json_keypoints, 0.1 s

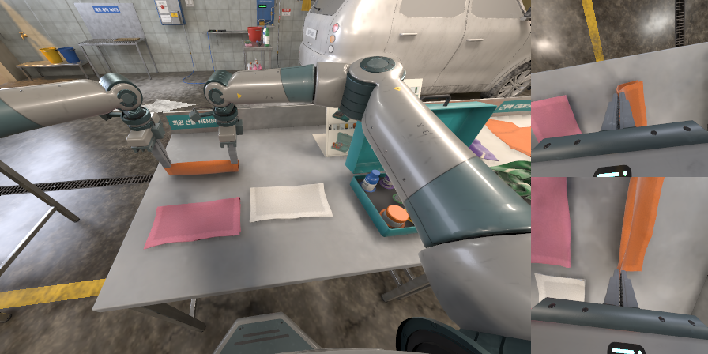R 657 45 933, 13 0 -99, 99 -2 13, 3. L 664 288 932, 13 0 -99, 99 -3 13, 3. Base. Head -7 45. Camera 137 -8 1350, 70 -9 -71, -12 -99 0
{"right": {"points": [640.7, 45.8, 1052.1, 645.0, 45.6, 931.6, 668.2, 45.1, 934.7]}, "left": {"points": [648.0, 287.6, 1051.4, 675.6, 287.3, 934.0, 652.5, 287.9, 930.9]}, "base": [0.0, 0.0, 0.000], "head": [-0.120, 0.781]}

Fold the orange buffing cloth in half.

{"right": {"points": [611.3, 45.3, 1031.3, 619.9, 45.6, 911.0, 643.7, 45.1, 915.1]}, "left": {"points": [618.7, 288.6, 1030.8, 651.3, 287.6, 914.7, 628.1, 288.2, 910.6]}, "base": [0.0, -0.1, 0.000]}
